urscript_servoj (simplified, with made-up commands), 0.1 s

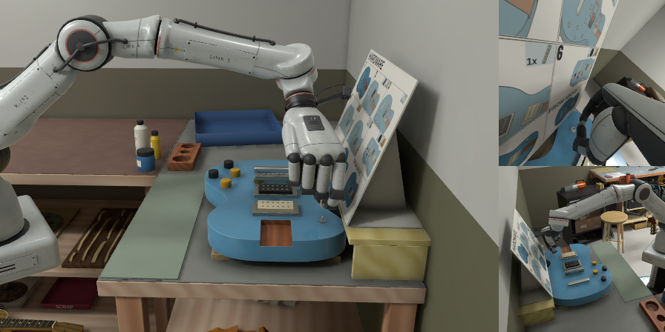R joints 31 42 60 -67 89 64, 607 -490 95, -3 -5 -100, -36 -93 5, 0, tips 24 52 154, 26 80 156, 9 64 89, -14 61 79, -31 59 72. Torso joints 429. Base. Camera -5 -1145 512, 52 78 -35, 83 -56 0
servoj([0.5357, 0.7362, 1.0549, -1.1780, 1.5518, 1.1214])
rq_move(255)
set_thumb([0.024, 0.052, 0.154])
set_index([0.026, 0.080, 0.156])
set_middle([0.009, 0.064, 0.089])
set_ring([-0.014, 0.061, 0.079])
set_little([-0.031, 0.059, 0.072])
set_torso([0.429])
set_base([0.000, 0.000, 0.0000])

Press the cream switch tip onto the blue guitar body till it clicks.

servoj([0.5354, 0.7301, 1.0872, -1.1695, 1.5057, 1.1562])
rq_move(254)
set_thumb([0.026, 0.061, 0.150])
set_index([0.027, 0.071, 0.152])
set_ring([-0.015, 0.061, 0.079])
set_little([-0.030, 0.059, 0.073])
set_base([0.000, 0.000, 0.0003])
